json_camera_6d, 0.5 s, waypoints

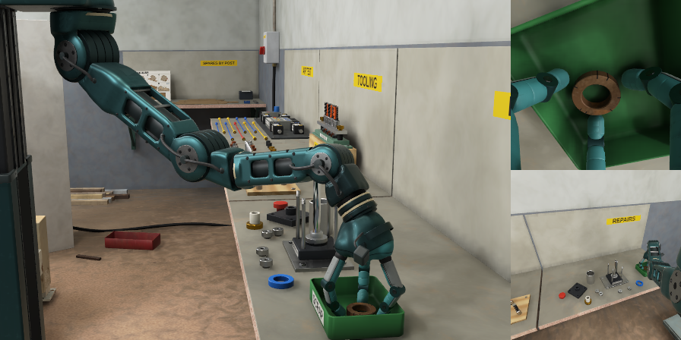R 175 225 983, 0 98 20, -73 -14 67, 56, tips 0 -38 152, 32 18 152, -29 17 152. Base. Camera 433, -1 -98 -20
{"arm": {"position": [0.175, 0.225, 0.983], "rotation": [-0.679, 0.147, -0.719, -0.734, -0.136, 0.665], "gripper": 0.056, "thumb": [0.000, -0.038, 0.152], "index": [0.032, 0.018, 0.152], "middle": [-0.029, 0.017, 0.152]}, "base": [0.000, 0.000, 0.000]}

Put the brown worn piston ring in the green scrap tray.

{"arm": {"position": [0.176, 0.214, 0.980], "rotation": [-0.679, 0.147, -0.719, -0.734, -0.137, 0.665], "gripper": 0.062, "thumb": [0.000, -0.039, 0.153], "index": [0.035, 0.020, 0.153], "middle": [-0.036, 0.020, 0.152]}, "base": [0.000, 0.000, 0.000]}
